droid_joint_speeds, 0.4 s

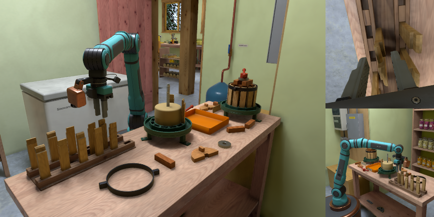R joints 3 12 86 0 81 30, 779 -33 173, 0 0 -100, 54 84 0, 34. Base. Camera 1661 273 500, -95 -5 -32, -6 100 0

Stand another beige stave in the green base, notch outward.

[0.00, 0.00, 0.05, 0.00, -0.05, 0.00, 0.69, 0.000, 0.000, 0.000]
